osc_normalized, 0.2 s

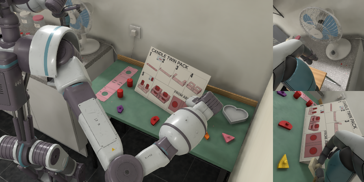R 208 -759 959, 21 -26 -94, 83 55 3, 1, tips 24 43 133, 28 73 135, 9 56 79. L 502 11 1185, 0 0 -100, -88 -48 0, 119, tips 21 14 152, 30 -130 154, 6 -130 154. Base. Camera -720 -657 1911, 73 16 -66, 21 -98 -1

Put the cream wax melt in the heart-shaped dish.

[0.082, -0.206, -0.190, 0.001, -0.002, -0.236, 0.99, 0.000, 0.000, 0.000, 0.000, 0.000, 0.000, 0.000, 0.000, 0.000, 0.000, 0.000, 0.000, 0.000, 0.000, 0.000, -1.00, 0.000, 0.000, 0.000, 0.000, 0.000, 0.000, 0.000, 0.000, 0.000, 0.000, 0.000, 0.000]
